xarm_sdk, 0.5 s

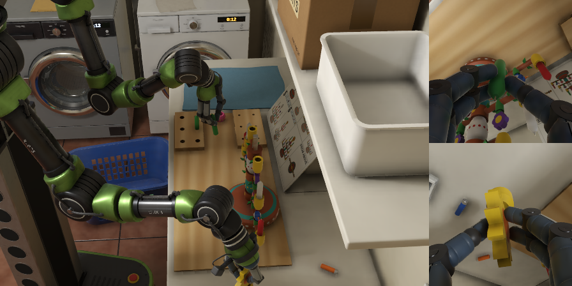R 653 -297 172, 9 13 -99, -82 58 0, 11, tips 0 -15 146, 12 12 146, -12 14 146. L 492 178 265, 12 -2 -99, 49 87 4, 5, tips 0 11 145, 12 -12 146, -12 -10 146. Base. Camera 707 -1022 1233, -13 74 -66, 99 17 0
right.set_servo_cartesian([652.9, -297.5, 171.7, -179.8, 9.1, -125.2])
right.set_gripper_position(74)
right.move_thumb(0.0, -15.1, 145.6)
right.move_index(11.5, 11.6, 146.4)
right.move_middle(-11.5, 14.3, 145.7)
left.set_servo_cartesian([491.7, 177.8, 265.2, 177.6, 6.3, 150.5])
left.set_gripper_position(35)
left.move_thumb(0.0, 11.3, 144.6)
left.move_index(11.5, -11.6, 146.2)
left.move_middle(-11.5, -10.3, 146.1)
base.move(0.0, 0.0, 0.0)

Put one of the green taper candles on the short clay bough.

right.set_servo_cartesian([652.9, -297.5, 172.1, -179.8, 9.2, -125.2])
right.set_gripper_position(0)
right.move_thumb(0.0, 4.5, 137.1)
right.move_index(11.5, -5.1, 138.7)
right.move_middle(-11.5, -5.2, 136.2)
left.set_servo_cartesian([570.1, 79.3, 329.8, 178.1, 3.3, 134.5])
left.set_gripper_position(0)
left.move_thumb(0.0, 3.2, 141.5)
left.move_index(11.5, -3.7, 143.4)
left.move_middle(-11.5, -4.1, 143.5)
